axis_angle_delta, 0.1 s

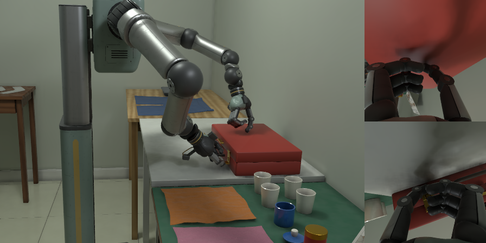R 423 -207 806, 72 16 -68, 3 96 26, 0, tips 0 1 144, 23 11 108, 0 11 108, -23 11 108. L 575 -47 890, 17 -41 -90, 98 18 11, 0, tips 0 0 144, 23 -11 108, 0 -12 108, -23 -11 108. Base. Camera -29 -1598 1312, 20 95 -24, 98 -20 3

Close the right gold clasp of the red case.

right position: 1.1 -0.1 -0.1; rotation: 0.23 -0.72 -0.65 0.4; thumb: 0.0 -0.5 0.3; index: 0.0 0.0 0.0; middle: 0.0 0.0 0.0; ring: 0.0 0.0 0.0
left position: 0.0 0.1 -1.1; rotation: 0.74 0.67 0.01 0.6; gripper: 0.4; thumb: 0.0 0.9 0.5; index: 0.0 0.0 0.0; middle: 0.0 0.0 0.0; ring: 0.0 0.0 0.0
base: 0.0 0.0 0.0
